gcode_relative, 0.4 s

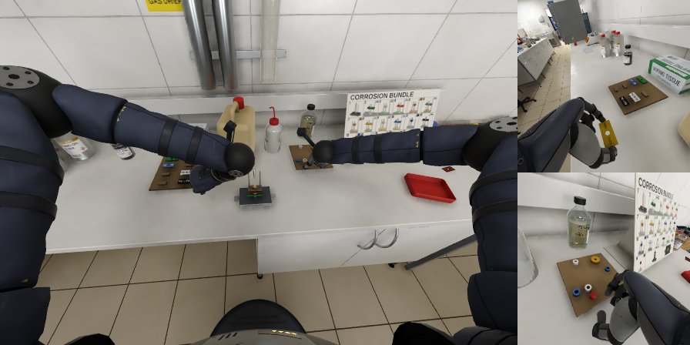R 650 -232 51, 27 24 -93, 65 -76 -1, 16, tips 17 25 106, 17 69 108, 7 44 74, -10 40 66, -22 39 59. L 493 143 137, 41 2 -91, 5 -100 0, 30, tips 16 -15 124, 15 -76 125, 6 -44 66, -10 -42 58, -22 -41 53. Base. Camera 130 -3 561, 68 -2 -73, -3 -100 0

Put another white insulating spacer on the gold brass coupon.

T1 G91 G1 X41.0 Y-11.8 Z-19.4 A-0.1 B-0.2 C2.9 S16.2
T2 G91 G1 X-10.4 Y-88.0 Z26.6 A0.0 B0.0 C0.0 S14.8
